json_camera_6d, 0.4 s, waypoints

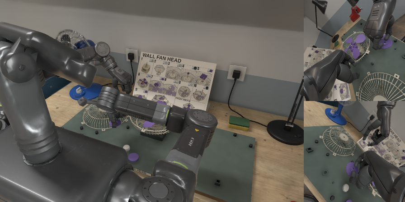R -148 93 922, 1 82 58, 7 -57 82, 7, tips 18 31 106, 18 62 108, 6 45 63, -11 42 57, -22 42 51. L -135 -25 1023, 1 84 55, -91 -22 35, 11, tips 15 -28 124, 15 -66 126, 6 -44 74, -10 -40 66, -22 -39 59. Base. Camera 714, -1 -83 -55
{"right": {"position": [-0.148, 0.093, 0.922], "rotation": [-0.998, -0.031, 0.061, 0.067, -0.575, 0.815], "gripper": 0.007, "thumb": [0.018, 0.031, 0.106], "index": [0.018, 0.062, 0.108], "middle": [0.006, 0.045, 0.063], "ring": [-0.011, 0.042, 0.057], "little": [-0.022, 0.042, 0.051]}, "left": {"position": [-0.135, -0.025, 1.023], "rotation": [-0.417, 0.500, -0.759, -0.909, -0.220, 0.354], "gripper": 0.011, "thumb": [0.015, -0.028, 0.124], "index": [0.015, -0.066, 0.126], "middle": [0.006, -0.044, 0.074], "ring": [-0.010, -0.040, 0.066], "little": [-0.022, -0.039, 0.059]}, "base": [0.000, 0.000, 0.000]}

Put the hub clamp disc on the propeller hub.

{"right": {"position": [-0.026, 0.036, 0.946], "rotation": [-0.998, -0.024, 0.065, 0.067, -0.578, 0.813], "gripper": 0.000, "thumb": [0.018, 0.035, 0.104], "index": [0.019, 0.056, 0.106], "middle": [0.006, 0.045, 0.063], "ring": [-0.011, 0.042, 0.057], "little": [-0.022, 0.042, 0.052]}, "left": {"position": [-0.136, -0.025, 1.023], "rotation": [-0.417, 0.500, -0.759, -0.909, -0.220, 0.354], "gripper": 0.011, "thumb": [0.015, -0.028, 0.124], "index": [0.015, -0.065, 0.126], "middle": [0.006, -0.044, 0.074], "ring": [-0.010, -0.040, 0.065], "little": [-0.021, -0.039, 0.059]}, "base": [0.000, 0.000, 0.000]}
